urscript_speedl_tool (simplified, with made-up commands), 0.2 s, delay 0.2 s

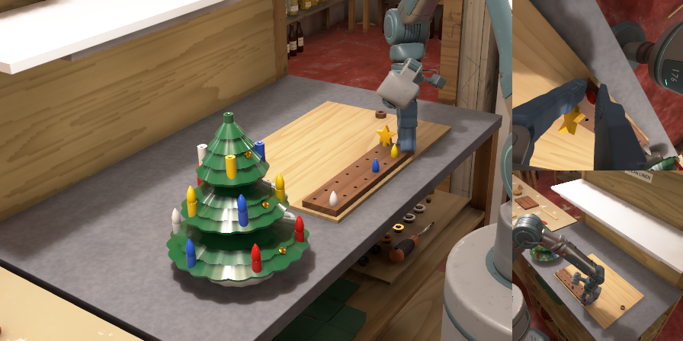R 284 653 1391, 0 96 -26, -4 -26 -96, 20. Camera 690, -3 45 89, 100 6 0

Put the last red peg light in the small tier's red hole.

speedl(in_tool([0.000, 0.000, 0.000, 0.00, 0.00, 0.00]), a=5)
rq_move(228)
